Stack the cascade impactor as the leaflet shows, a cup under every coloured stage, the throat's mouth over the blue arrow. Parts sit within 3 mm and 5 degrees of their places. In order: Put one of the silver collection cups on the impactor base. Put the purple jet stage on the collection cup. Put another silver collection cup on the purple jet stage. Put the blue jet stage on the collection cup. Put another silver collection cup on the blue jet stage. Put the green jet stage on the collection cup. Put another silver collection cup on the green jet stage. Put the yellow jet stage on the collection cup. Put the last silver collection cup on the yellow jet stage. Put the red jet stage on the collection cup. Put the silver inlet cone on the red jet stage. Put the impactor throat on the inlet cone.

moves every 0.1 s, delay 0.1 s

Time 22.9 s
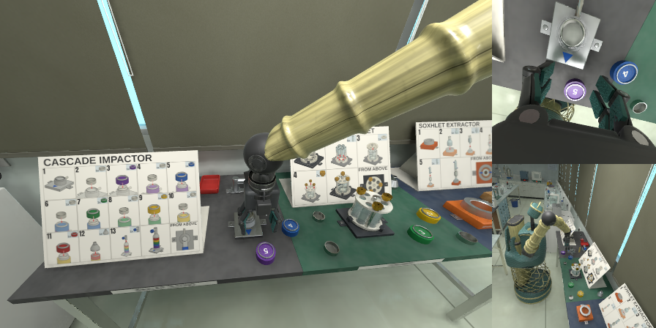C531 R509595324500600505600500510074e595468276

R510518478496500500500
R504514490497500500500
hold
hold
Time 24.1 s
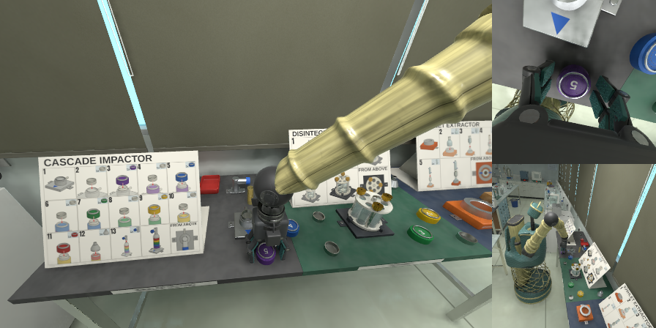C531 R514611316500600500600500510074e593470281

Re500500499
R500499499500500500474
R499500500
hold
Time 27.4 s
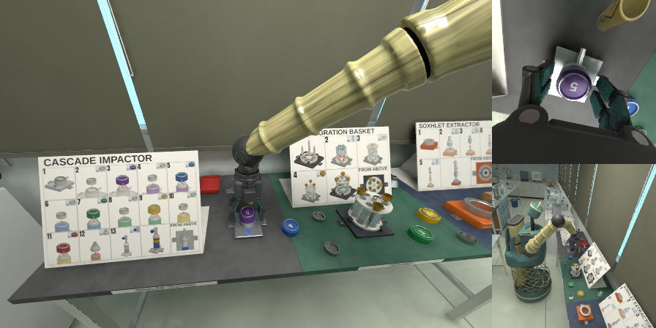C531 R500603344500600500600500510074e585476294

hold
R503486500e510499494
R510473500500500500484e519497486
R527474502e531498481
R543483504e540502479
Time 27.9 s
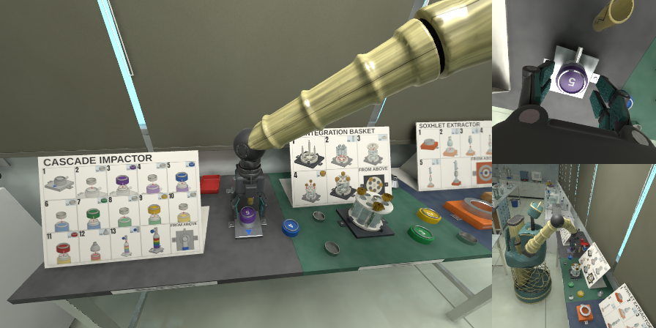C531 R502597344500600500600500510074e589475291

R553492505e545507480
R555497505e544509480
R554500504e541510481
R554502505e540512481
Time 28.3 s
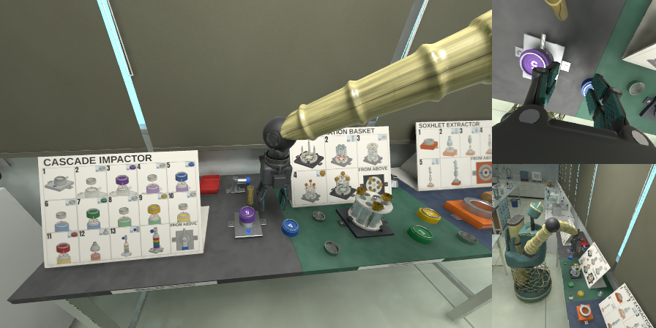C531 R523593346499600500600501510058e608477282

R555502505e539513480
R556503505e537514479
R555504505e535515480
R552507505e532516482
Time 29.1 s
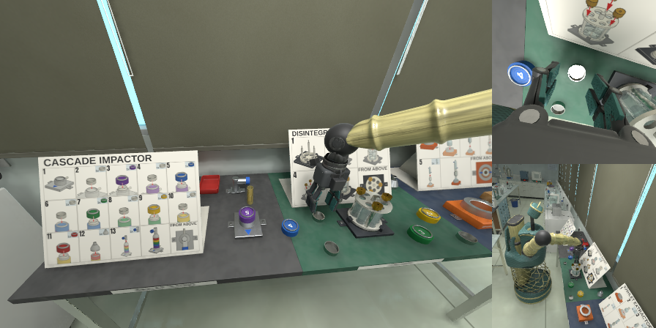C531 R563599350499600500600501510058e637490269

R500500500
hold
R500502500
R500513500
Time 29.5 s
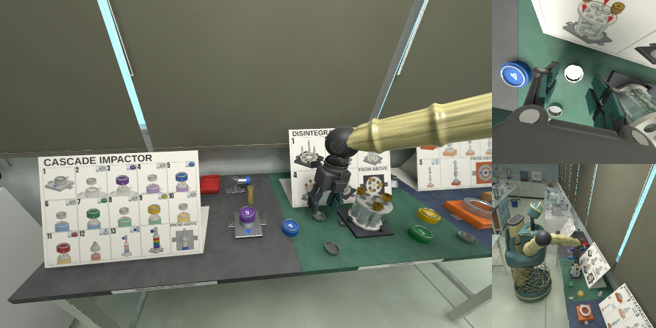C531 R564600350500600500600500510058e637490269

R499523501
R499524501
R499518500e500506509
R500510499
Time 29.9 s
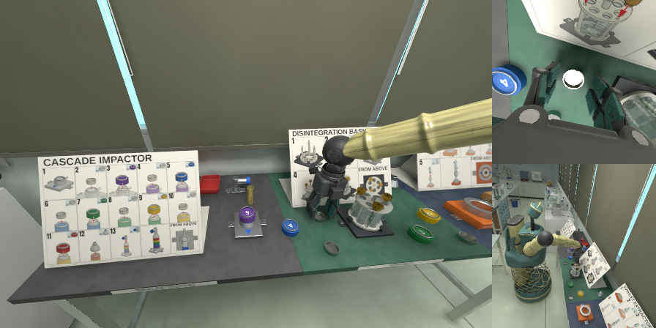C531 R564608350500600499600500510058e635491273

hold
hold
R499499500500500500475
hold
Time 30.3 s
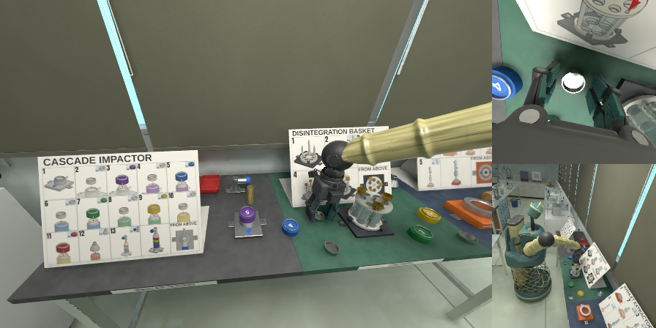C531 R564610350500600500600500510058e636492274

hold
hold
hold
hold
R500500499500500500494
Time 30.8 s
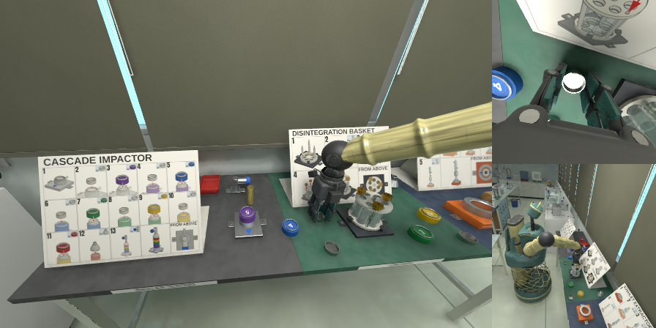C531 R564610350500600500600500510037e636492274

hold
hold
hold
R493487500
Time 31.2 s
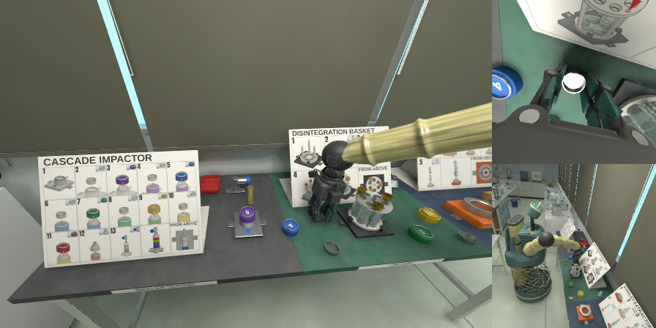C531 R564610350500600500600500510037e636492274

R485475499
R469472497e483485501
R454478496e474483510
R447482496500500500500e467482514
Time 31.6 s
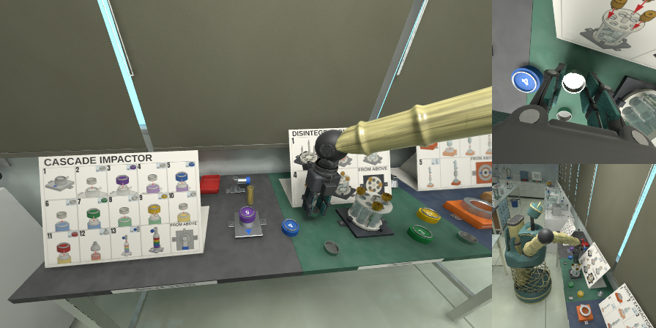C531 R555601349500600500600500510037e632488274

R445483495e465483514
R446484495e465485514
R446485495e464486514
R445485496e463487513
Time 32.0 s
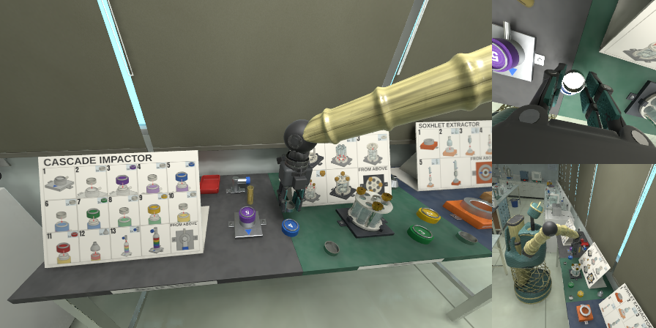C531 R532594347501600500600499510037e616480279

R445485495e462488513
R445488495e462490513
R447493495e462492514
R461505496
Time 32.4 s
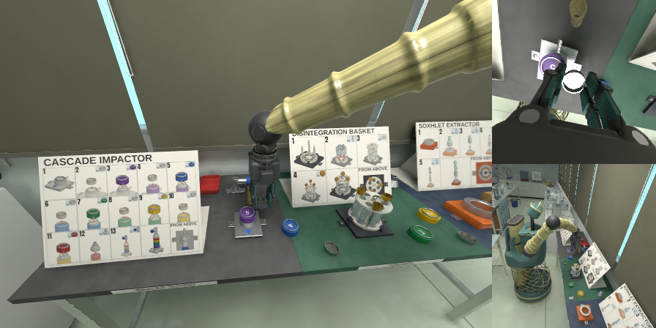C531 R509588345501600500600499510037e599474285

R478515498
R491513500
R498505500
R500500500
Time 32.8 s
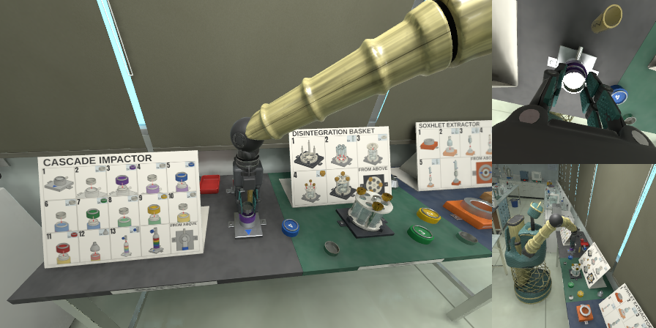C531 R500593344501600500600499509037e589474290

R500500500
hold
R500503500
R500506500
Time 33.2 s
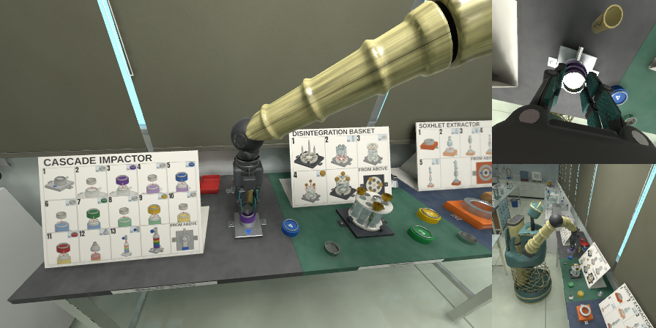C531 R500593344500600500600500509037e589474290

R500508500
R499506500
R500505500
R500504500500500500521
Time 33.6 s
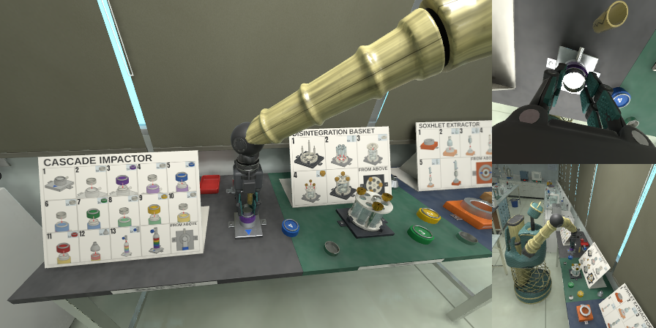C531 R500596344500600500600500510037e588474291

R500503500
hold
hold
hold
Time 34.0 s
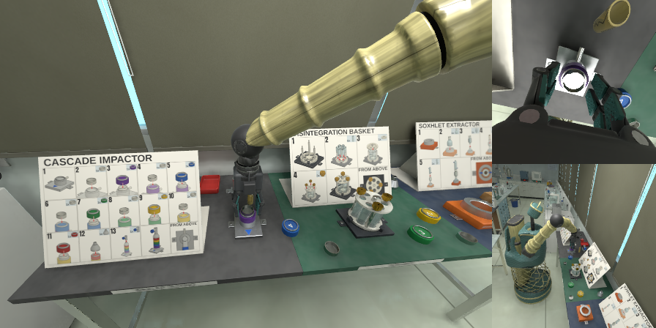C531 R500597344500600500600500510058e587474291

hold
R504489499e510500494
R511479498500500500516e519498487
R528481495e530498481
R542491492e538501477
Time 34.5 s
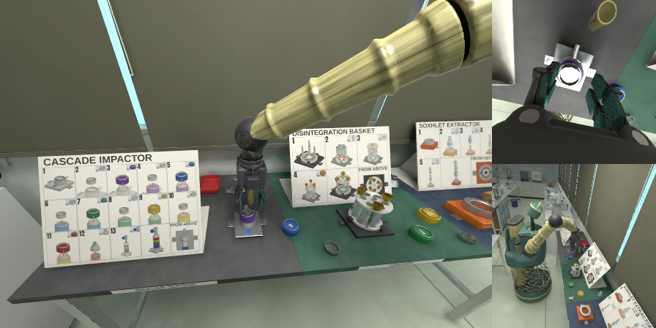C531 R504591343500600500600500510061e591474289

R549499490e543504476
R551504490e542507477
R549510491e539508479
R544516492e533510484
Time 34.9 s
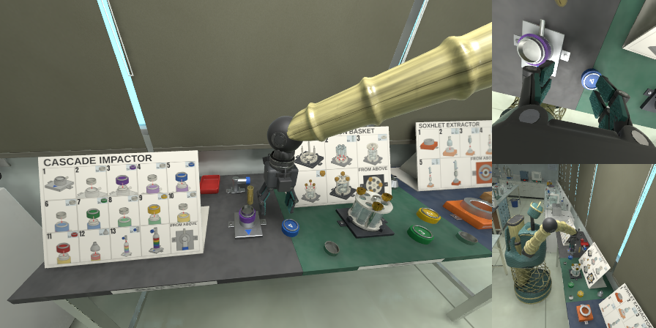C531 R525591339500600500600500510074e609476279

R530522495e519509494
R515524498e506506504
R504516499
hold
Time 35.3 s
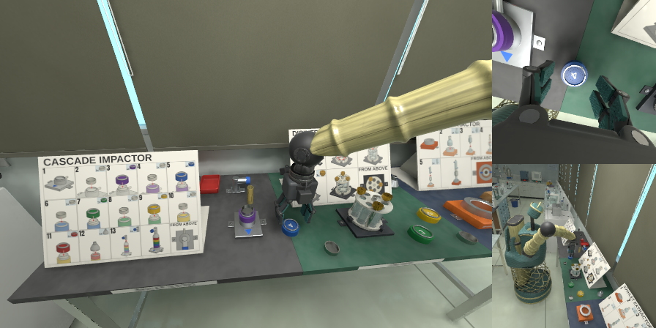C531 R536600338500600500600500510074e619480276

R500500499
hold
R500502500
R500513500
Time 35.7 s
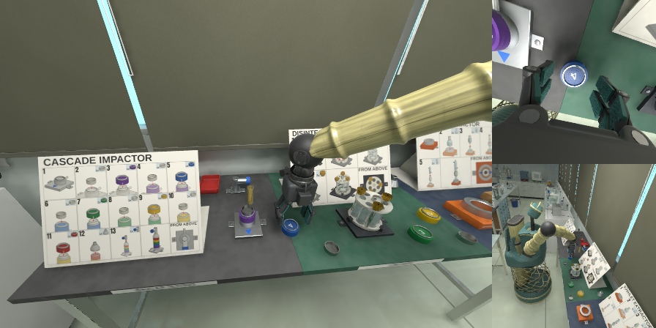C531 R536601337500600500600500510074e618480276

R500524500
R500525501
R500518500e497504511
R500509499
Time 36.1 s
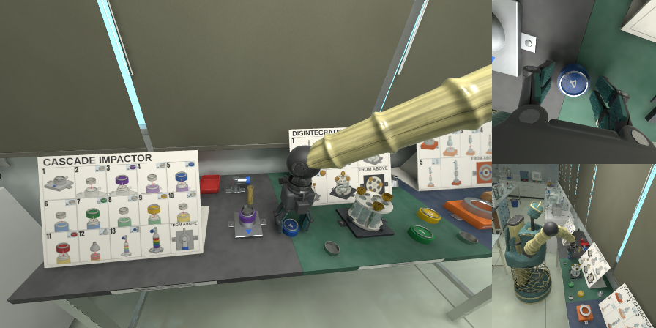C531 R536609338500600500600500510074e616480281

R500503500
hold
R499499500500500500474
hold
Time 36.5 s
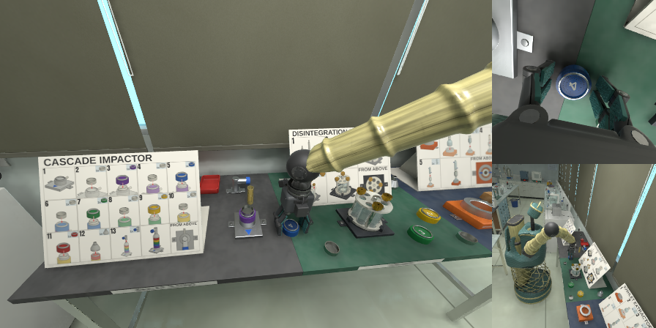C531 R536611338500600500600500510074e616481283

hold
R500500500
hold
R500500500500500500492
hold
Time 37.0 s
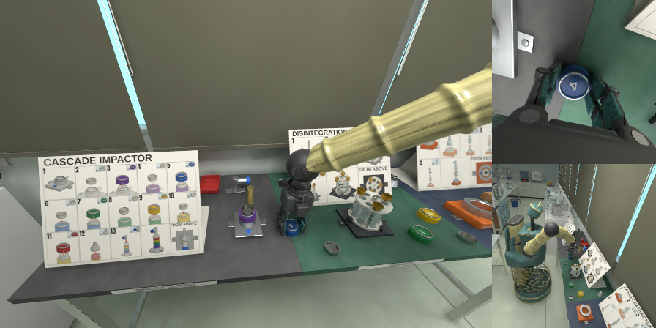C531 R536611338500600500600500510053e616481283

hold
R499488500
R496475501
R488465502e500492487
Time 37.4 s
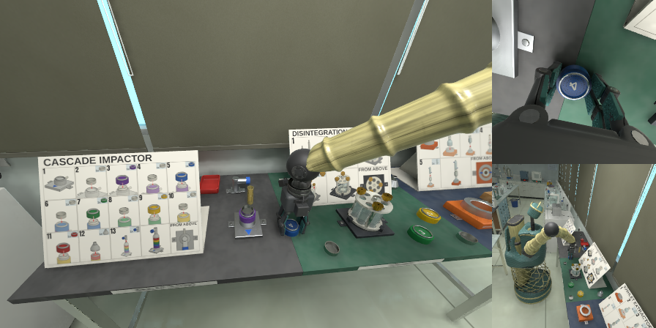C531 R536609337500600500600500510053e616481281

R478463503500500500500e492492493
R468467506e482490500
R461472507e474490507
R457477507e470491511
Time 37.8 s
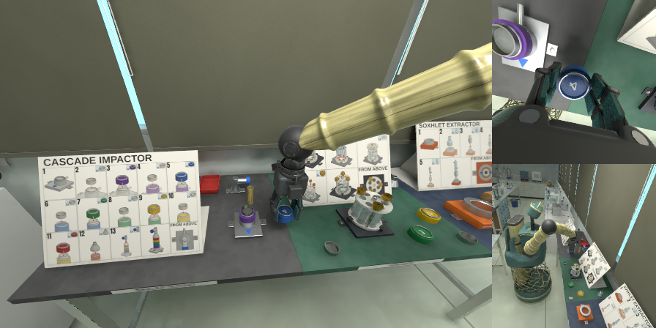C531 R528594339500600500600500509053e612477278

R456481507e468492513
R455485508e467493515
R457490508e467495516
R470503505e476499514
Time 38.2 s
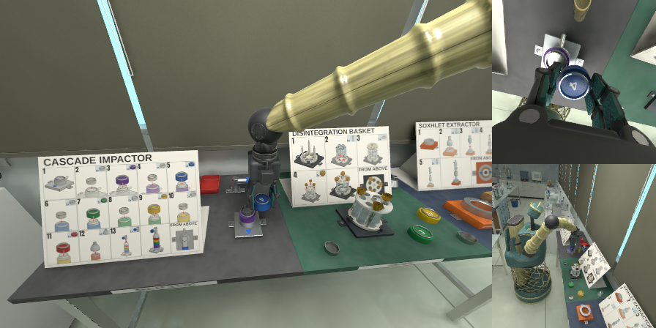C531 R509586342501600500600499509053e598473283

R485515502
R496513501
hold
hold
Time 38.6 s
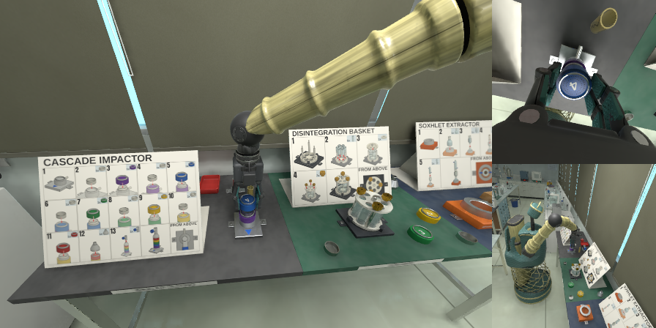C531 R500589344500600500600500509053e590473288

R500500499
R500502500
R500507500
R500512500
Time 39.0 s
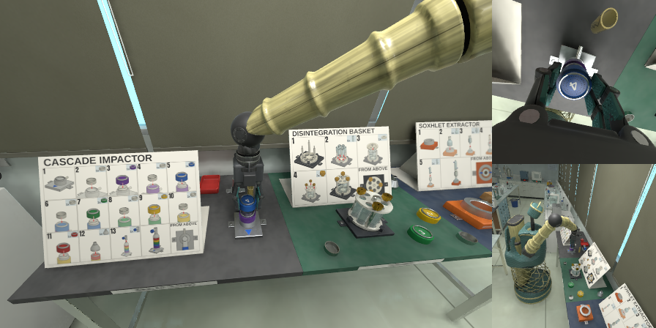C531 R500589344500600500600500509053e590473288

R500514500
R500512500
R500509500
R500506500
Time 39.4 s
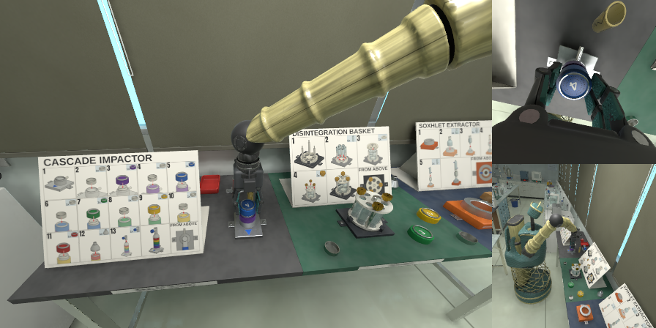C531 R501595344500600500600500509053e588474290

R499505500
R499504500500500500521e501503503
R500503500
hold
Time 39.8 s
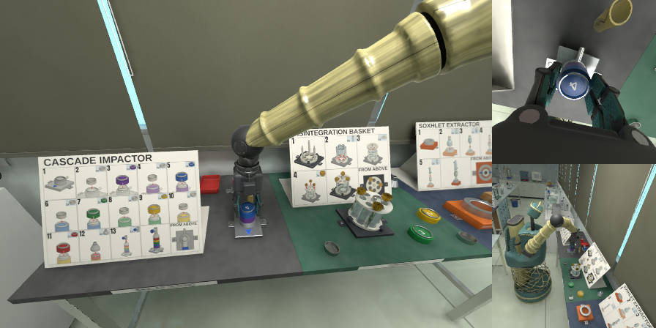C531 R500597344500600500600500510054e587475292

hold
hold
hold
R502487499
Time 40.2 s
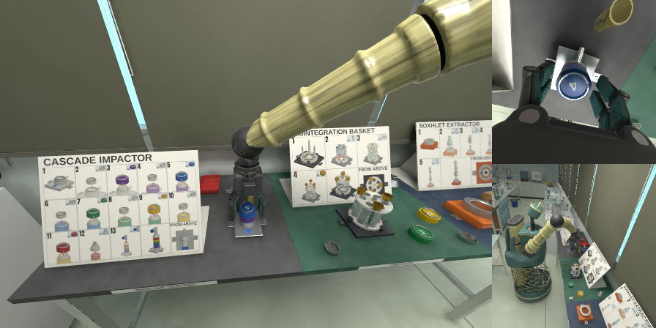C531 R501597344500600500600500509074e588475292

R507476497500500500484
R521475491e527495478
R536483485e538498473
R545491482e543501471
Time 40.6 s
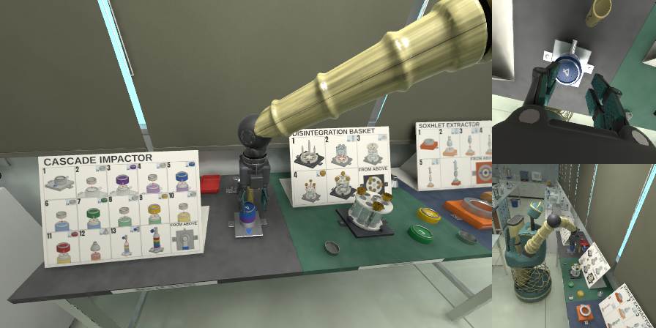C531 R507589341500600500600500509058e594473286

R547496482e543503471
R547501482e541506471
R547503482e541508470
R547503482e541510469
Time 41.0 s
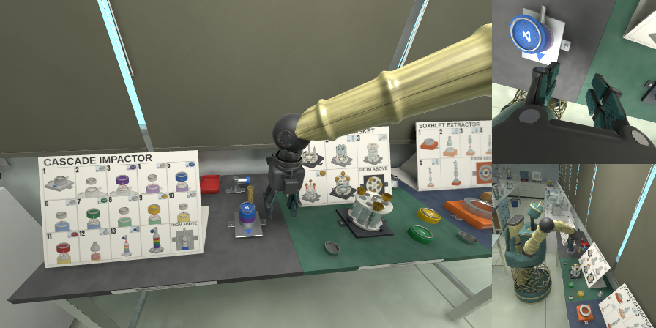C531 R527588333499600500600501510058e613474273

R547503482e540512468
R547504481e540515466
R547506481e539518466
R546511482e537520468
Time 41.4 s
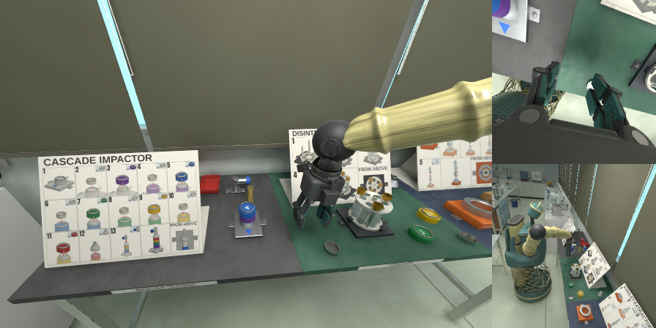C531 R547589326499600500600501510058e631480259

R542516484e534522474
R528521489e529524490
R514523495e522524506
R505516499e511515509
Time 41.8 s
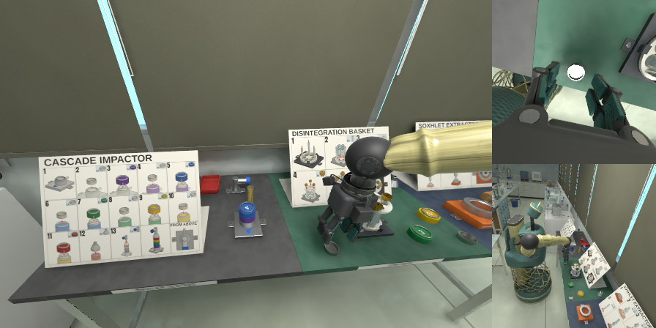C531 R562597320499600500600501510058e646491249

hold
hold
hold
R500514501
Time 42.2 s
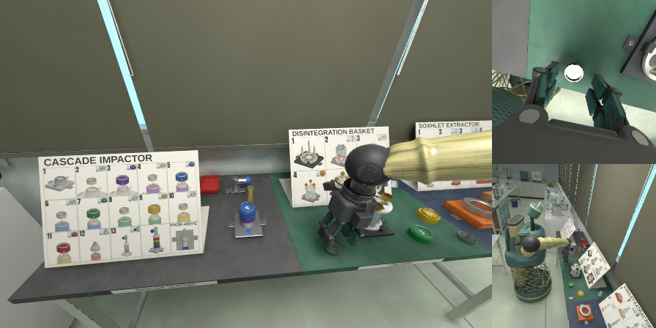C531 R563600320500600500600500510058e650495251

R499525501
R499525501e498504515
R499518500e500504511
R500510499
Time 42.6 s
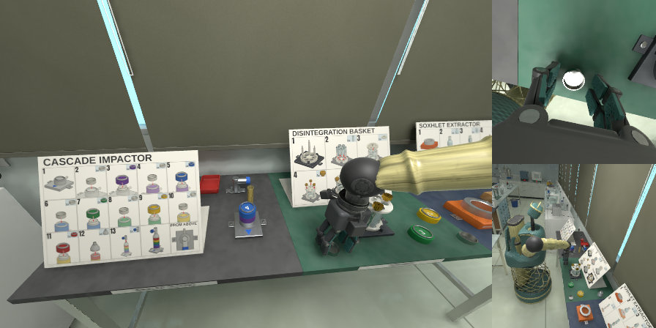C531 R563608320500600499600500510058e649495256

hold
hold
R499499500500500500475
hold
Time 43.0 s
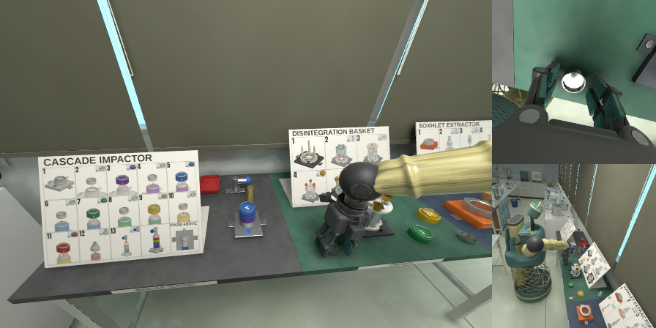C531 R563610320500600500600500510058e648496257

hold
R500500500
hold
R500500500500500500494
hold
